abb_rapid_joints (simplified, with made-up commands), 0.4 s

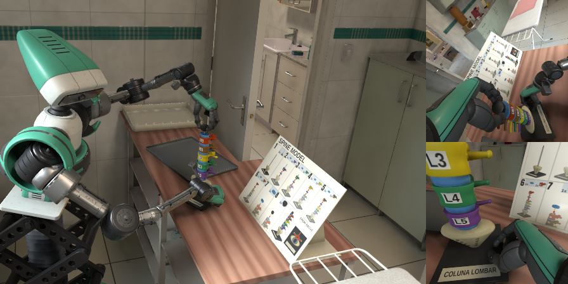R joints 60 9 -60 69 64 -46 25, 565 146 25, -25 53 -81, 89 46 2, 2, tips 20 34 122, 17 59 123, 6 44 73, -10 41 65, -21 39 58. L joints 98 56 -60 104 82 -85 23, 535 190 321, 0 1 -100, -91 41 1, 24, tips 15 -27 124, 24 -65 126, 6 -67 125, -10 -43 55, -22 -42 51. Torso joints 211. Base. Camera 495 -1348 958, 5 91 -41, 100 -2 7
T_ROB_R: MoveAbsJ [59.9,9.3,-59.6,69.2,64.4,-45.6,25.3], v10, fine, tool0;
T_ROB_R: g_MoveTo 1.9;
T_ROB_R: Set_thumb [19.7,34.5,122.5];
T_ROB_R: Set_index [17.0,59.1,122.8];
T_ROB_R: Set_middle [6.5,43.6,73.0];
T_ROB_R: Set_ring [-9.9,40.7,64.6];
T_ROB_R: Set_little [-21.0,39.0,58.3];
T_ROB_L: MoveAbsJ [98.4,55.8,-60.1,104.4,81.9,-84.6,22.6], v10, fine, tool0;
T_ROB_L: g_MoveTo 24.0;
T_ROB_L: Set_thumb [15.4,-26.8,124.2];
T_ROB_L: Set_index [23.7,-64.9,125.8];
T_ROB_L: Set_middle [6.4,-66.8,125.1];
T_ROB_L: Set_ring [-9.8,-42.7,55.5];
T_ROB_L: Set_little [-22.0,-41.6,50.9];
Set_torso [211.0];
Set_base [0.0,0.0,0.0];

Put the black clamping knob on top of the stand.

T_ROB_R: MoveAbsJ [59.4,8.7,-60.2,67.4,64.0,-45.2,24.6], v30, fine, tool0;
T_ROB_R: g_MoveTo 12.3;
T_ROB_R: Set_thumb [14.8,27.7,124.3];
T_ROB_R: Set_index [15.2,65.4,124.9];
T_ROB_R: Set_middle [6.4,43.7,72.3];
T_ROB_R: Set_ring [-10.0,40.8,64.0];
T_ROB_R: Set_little [-20.7,38.9,58.2];
T_ROB_L: MoveAbsJ [97.8,55.9,-60.3,104.0,81.7,-84.0,22.1], v20, fine, tool0;
T_ROB_L: g_MoveTo 8.8;
T_ROB_L: Set_thumb [16.5,-37.6,121.9];
T_ROB_L: Set_index [22.7,-58.7,124.3];
T_ROB_L: Set_middle [6.3,-61.0,123.1];
T_ROB_L: Set_ring [-10.7,-42.4,55.8];
T_ROB_L: Set_little [-21.5,-41.2,51.5];
